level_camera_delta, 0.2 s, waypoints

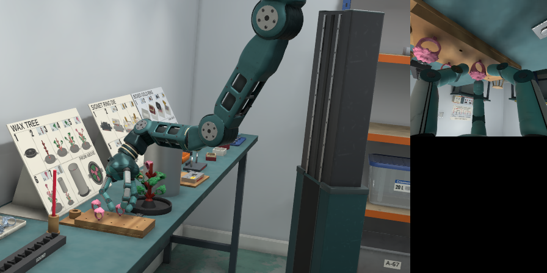R -199 514 1560, 10 79 -60, 99 -16 -4, 30, tips 0 -27 153, 22 13 152, -15 9 153. Base. Camera 570, 2 19 98, 100 -8 0

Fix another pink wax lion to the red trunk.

R500500500500500500493t500505500i497499501m505497500 B500500500
